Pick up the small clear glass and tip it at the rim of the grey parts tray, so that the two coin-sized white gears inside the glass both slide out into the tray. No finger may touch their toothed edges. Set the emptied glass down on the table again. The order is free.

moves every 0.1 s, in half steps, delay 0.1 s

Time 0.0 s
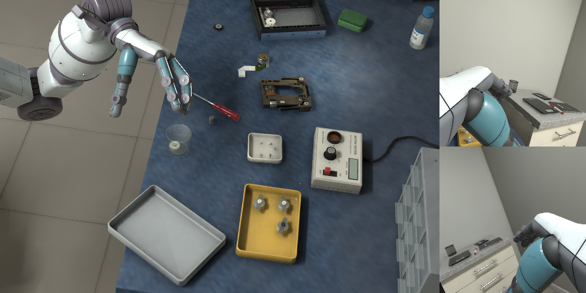C549 R333760372585548520539465415119t521486652i530630654m506630655e217837418 L479761501503554416412541523119t521513652i530370654m506370654e403842583

hold
L501504506502498502500t500497501i500503501m500504500
L502508514502496504500t500493501i500507501m500507500
L507518529503490506500t500490501i500510501m500510500
L511528546507484511500t500489500i500510500m500511500
L513538562510480515500t500490500i500510500m500511500
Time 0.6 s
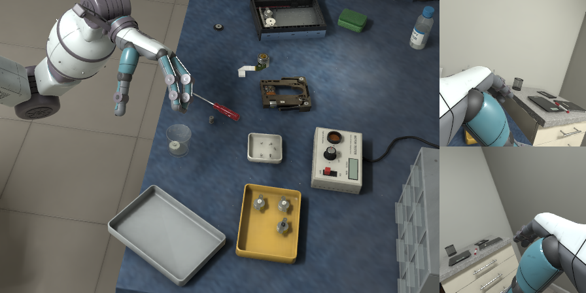C549 R333760372585548520539465415119t521486652i530630654m506630655e217837418 L480764505506555417409537519105t522505653i530380655m506379654e401842585

L518546574512476519500t500496500i500501500m500501500
L519550581512472521500t500489501i500507500m500504500
L521550583514472522500t500498500i500501500
L519552583514472522500t500496500i500501500m500502500e468488533
L521552581514472522500t500490500i500505500m500504500e472488531
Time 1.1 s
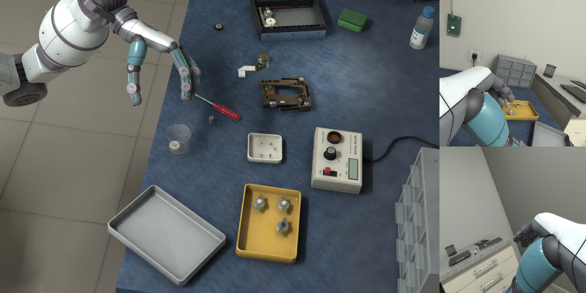C549 R333760372585548520539465415119t521486652i530630654m506630655e217837418 L485777526513565425402519500086t522494654i530388655m506387654e391840594

L522556571514474522500t500502500i500501500m500501500e475488527
L522562557512476519500
L520562538510480515500
L517560524511484513500
L513548511507488509500
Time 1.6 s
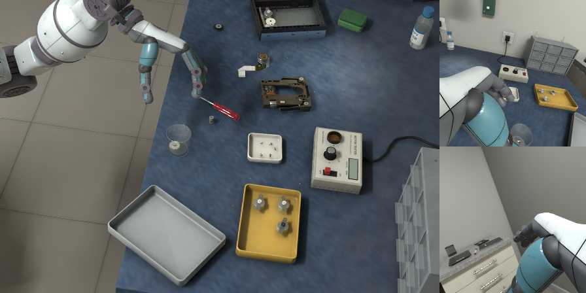C549 R333760372585548520539465415119t521486652i530630654m506630655e217837418 L490792541516574434402503480087t521495654i530389655m506388654e383838599

L510532503506492505500
L504516500504496502500
L502506500
hold
hold
L500502498
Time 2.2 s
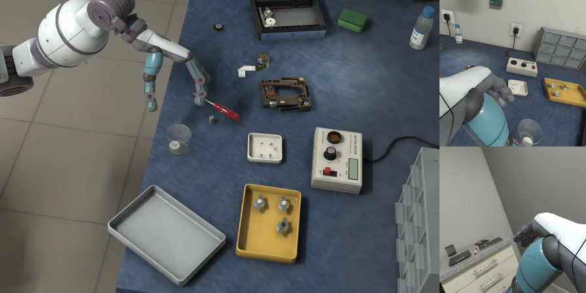C549 R333760372585548520539465415119t521486652i530630654m506630655e217837418 L492799543516577438403500475087t521496654i530389655m506388654e381839600

L501508494
L503518488
L506534479
L509546471m500502500
L510554467t500497500i500503500m500503500
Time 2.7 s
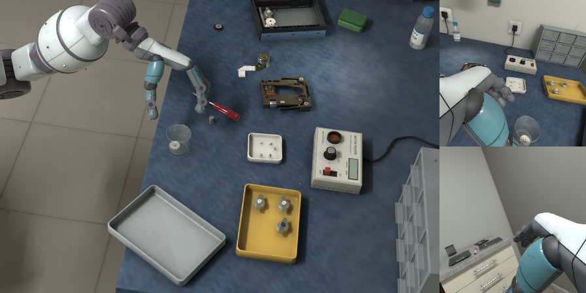C549 R333760372585548520539465415119t521486652i530630654m506630655e217837418 L493804539516577438403500475087t521496654i530389655m506388654e380840598

L508552467t500495500i500505500m500505500
L507544471t500497500i500503500m500505500
L507534477t500496500i500504500m500506500
L504522484t500494500i500506500m500505500
L501512490t500490500i500509500m500505500
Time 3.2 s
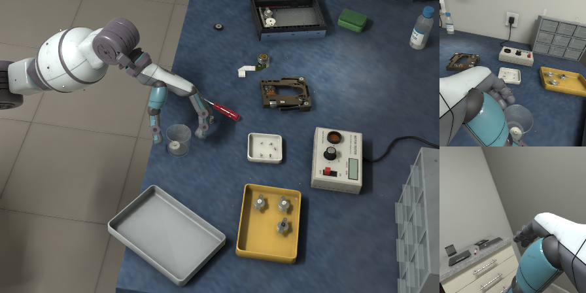C549 R333760372585548520539465415119t521486652i530630654m506630655e217837418 L495815533516577438403500475078t522492654i530393655m506395654e376845593

Lt500497500i500503500m500505500
Lt500497500i500504500
L500500500t500501500i500501500m500501500
Lt500495499i500504499m500501499
Lt500500499i500502500m500502500
Lt500497500i500504500m500505500
Lt500496500i500505500
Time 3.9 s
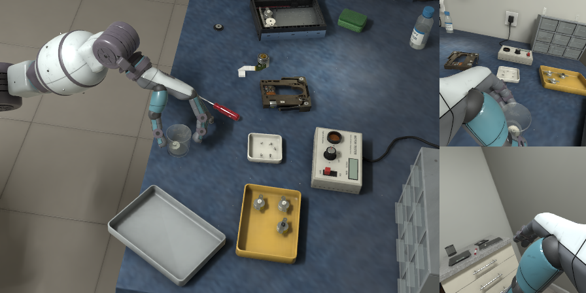C549 R333760372585548520539465415119t521486652i530630654m506630655e217837418 L495816531516577438403500475060t522482653i530403654m506402654e376846592

Li500505500m500505500
Lt500496500i500505500m500505500
Lt500496500i500505500m500505500
Lt500501500i500501500m500505500
Lm500505500
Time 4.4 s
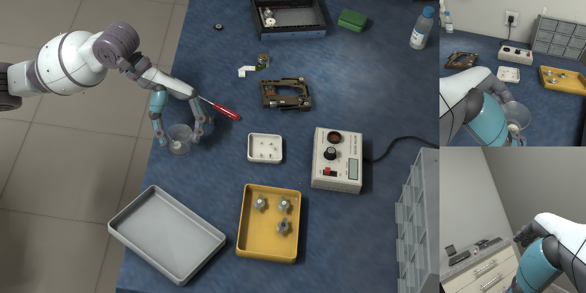C549 R333760372585548520539465415119t521486652i530630654m506630655e217837418 L495816531516577438403500475050t522479653i530409655m506410654e376846592

Lt500496500i500503500m499500500
Lt500487498i500508498m500501499
Lt501479497i500512498m500503499
Lt501479496i500514497m500506498
L500498500t502479496i500515497m500507498
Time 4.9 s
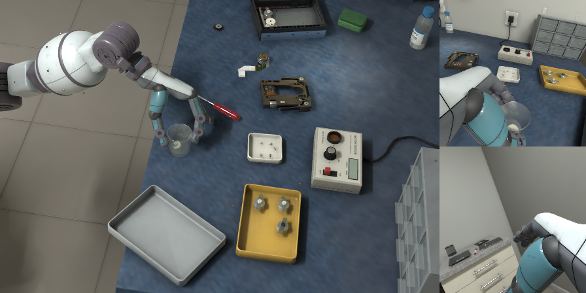C549 R333760372585548520539465415119t521486652i530630654m506630655e217837418 L495816531516577438403500475047t521478653i530410655m506411654e376846592

L500488500
L500474500
L500454500
L500440500e544484507
L502444500e542484507
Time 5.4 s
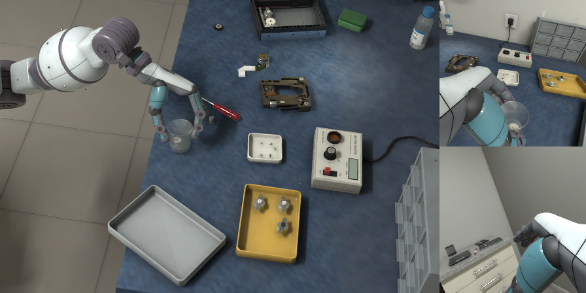C549 R333760372585548520539465415119t521486652i530630654m506630655e217837418 L495811531516577438403500475045t521477653i530411655m505411654e379844593

L500462500
L500480502
hold
hold
hold
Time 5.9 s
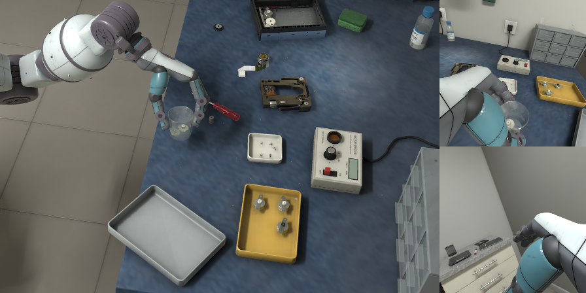C549 R333760372585548520539465415119t521486652i530630654m506630655e217837418 L495802531516577438403500475045t521477653i530411655m505411654e386841594

L501500494502500498500
L499500490508502497500
L498500480515506496500
L499500472521510494500
L498500466529512491500
L496502459533514490500
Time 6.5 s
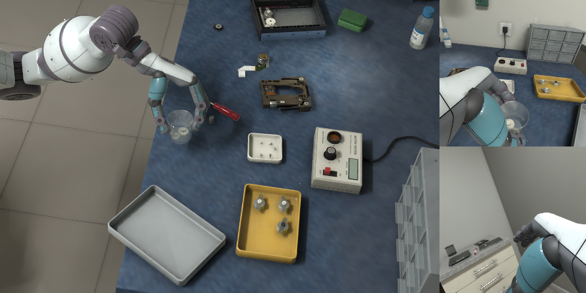C549 R333760372585548520539465415119t521486652i530630654m506630655e217837418 L495803529516581443403504478045t521477653i530411655m505411654e388838597

R500500500 L497500455533514490500
L497502455533514490500
L497502455533514490500
L497502457535514490500
L497502457535514490500
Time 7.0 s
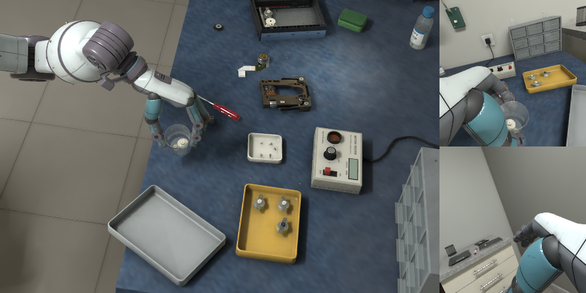C549 R333760372585548520539465415119t521486652i530630654m506630655e217837418 L494804518519594470402518495045t522477653i530411655m505411654e400828603

L497502455533514490500
L495502455533514492500
L495504455533514492500
L497504455533514490500
L497504455533514490500
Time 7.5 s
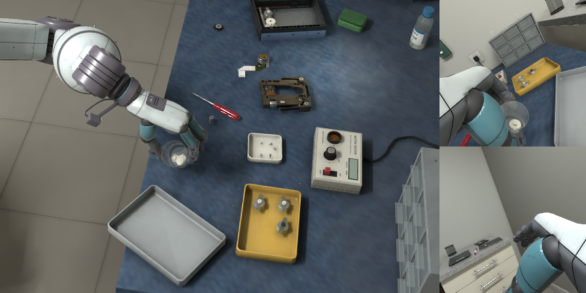C549 R333760372585548520539465415119t521486652i530630654m506630655e217837418 L494805508524597495404524512045t522477653i530411655m505411654e416814605

L495504455533514490500e570434490
L495506455535516490500e572428486
L495506457535516492500e571430478
L495506457533514492500e568434469
L495506457533514490500e567432463
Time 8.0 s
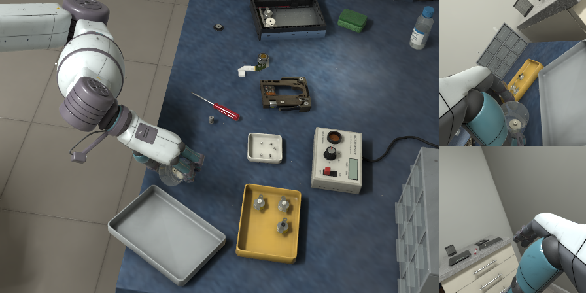C549 R333760372585548520539465415119t521486652i530630654m506630655e217837418 L493807497535591524410525535045t522477653i530411655m505411654e434797602

L496506459533514490500e565430461
L496508465533514490500
L495512471533514492500
L494514477533516492500
L496516483533516492500
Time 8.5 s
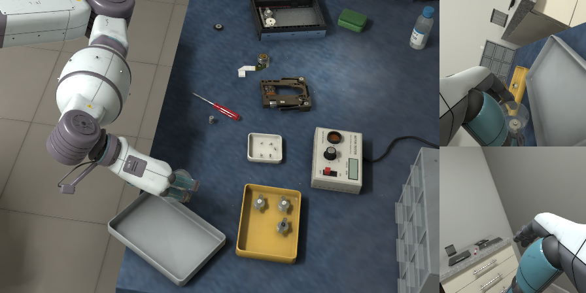C549 R333760372585548520539465415119t521486652i530630654m506630655e217837418 L493808488547576545417519553045t522477653i530411655m505411654e450779592

L495516489533514490500
L495514491533514490500
L493512491531514491500
L493508491529514493500
L495506491527512493500
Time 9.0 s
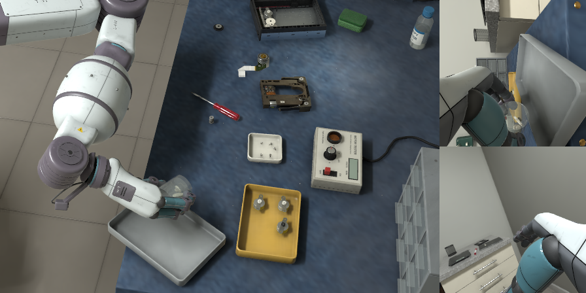C549 R333760372585548520539465415119t521486652i530630654m506630655e217837418 L492811486559556558427507568045t522477653i530411655m505411654e458768584

L495506493525510493500
L495504493525510495500
L494504495525512495500
L494504495523512494500
L494504495523510493500
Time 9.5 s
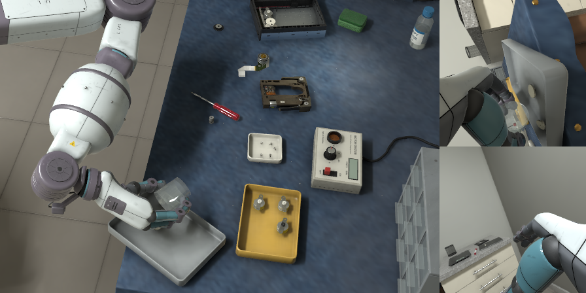C549 R333760372585548520539465415119t521486652i530630654m506630655e217837418 L491812484569538562435494575045t522477653i530411655m505411654e463761577

L496502496521508494500
L496502496519508496500
L496502498513506495500
L498500500508504497500
L500500500
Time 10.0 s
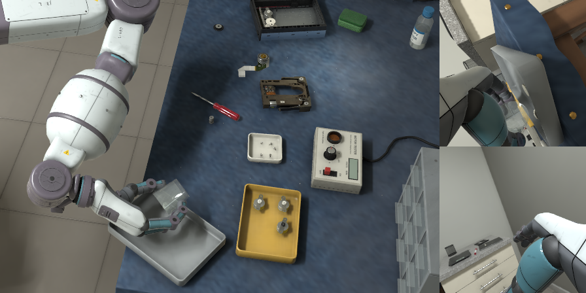C549 R333760372585548520539465415119t521486652i530630654m506630655e217837418 L491812483575523562440484579045t522477653i530411655m505411654e465757572

hold
hold
hold
hold
L500498504496498502500
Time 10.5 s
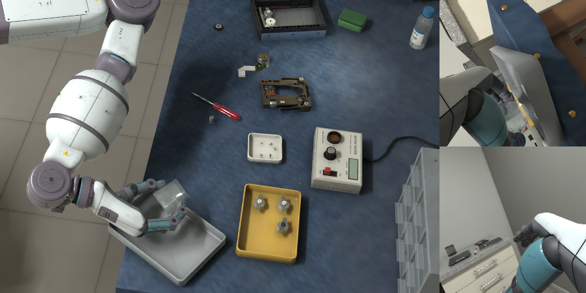C549 R333760372585548520539465415119t521486652i530630654m506630655e217837418 L491812483576522562441483579045t522477653i530411655m505411654e465757572

L501494506492496503500
L505486513483492504500t503480497i498515497m501507498e487514531
L506480519475488507500
L507478523469486509500
L509476525467486508500
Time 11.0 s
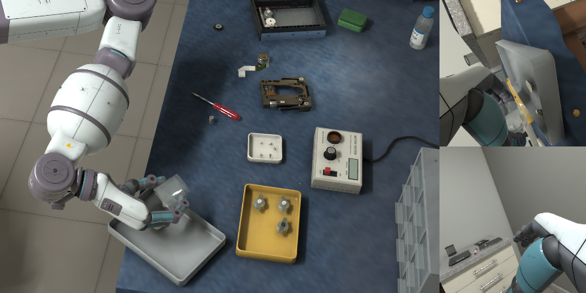C549 R333760372585548520539465415119t521486652i530630654m506630655e217837418 L491810486571532563437490577045t523477653i529411655m506412654e462761578

L509478529467486510500
L507482531466486512500t500480496i499514497
L506488533464486512500
L508492535466488512500
L508494535466488514500e442560552
